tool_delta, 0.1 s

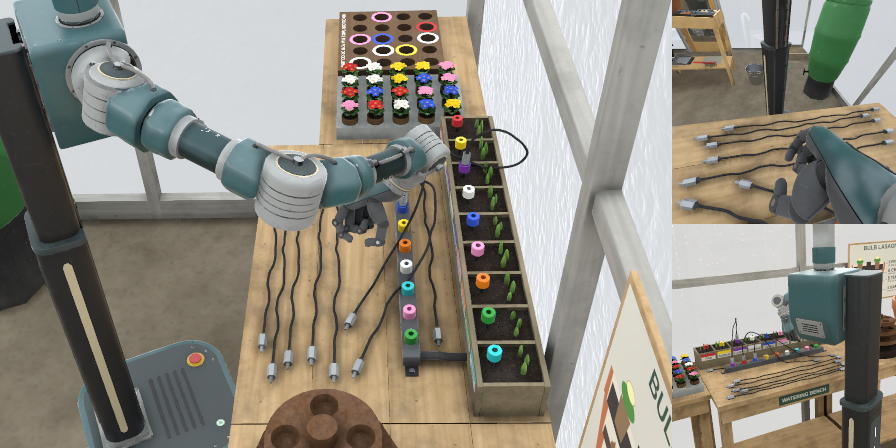R 9 1061 1114, -11 87 -49, -84 18 51, 14, tips 17 26 107, 17 68 107, 6 44 74, -10 40 66, -22 39 59. Base. Camera 1192, -2 67 74, 100 3 0

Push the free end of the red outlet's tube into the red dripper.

R504493558492493487501t500500500i500500500m500500500r500500501l500500499 B500500500
